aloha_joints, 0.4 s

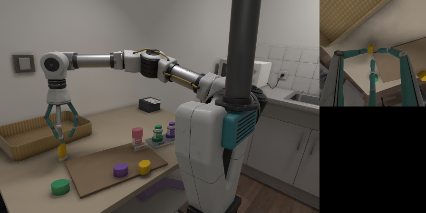R joints 109 0 -103 55 -71 87 23, 610 135 102, -1 -1 -100, -86 -51 1, 39, tips 0 -26 199, 22 13 200, -22 13 199. Torso joints 284. Camera -141 418 497, 62 -71 -32, -74 -67 6
[1.895, -0.003, -1.804, 0.961, -1.247, 1.527, 0.394, 0.22, 0.000, -0.026, 0.199, 0.022, 0.013, 0.200, -0.022, 0.013, 0.199, 0.284]

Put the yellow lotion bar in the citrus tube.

[1.879, -0.016, -1.808, 0.951, -1.262, 1.506, 0.362, 0.22, 0.000, -0.026, 0.199, 0.022, 0.012, 0.199, -0.022, 0.012, 0.199, 0.285]
